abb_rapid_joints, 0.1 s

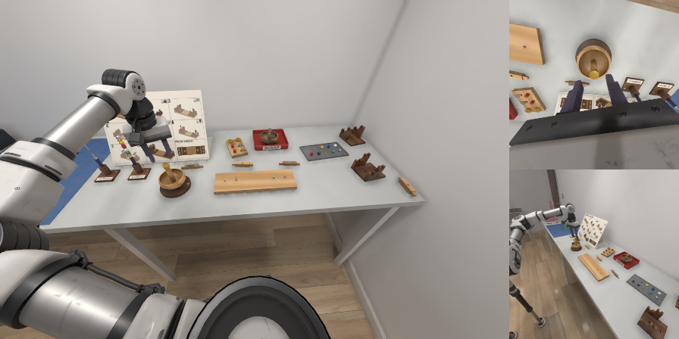R joints -84 105 78 89 78 99 142, 675 336 163, 6 4 -100, -51 86 0, 42. Torso joints 542. Camera 252 4 518, 72 4 -69, 5 -100 0
MoveAbsJ [-84.2,104.6,77.7,88.8,78.0,98.9,142.2], vmax, fine, tool0;
g_MoveTo 42.3;
Set_torso [542.1];

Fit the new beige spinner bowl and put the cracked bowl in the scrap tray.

MoveAbsJ [-90.3,107.5,73.6,98.5,77.1,96.2,130.7], vmax, fine, tool0;
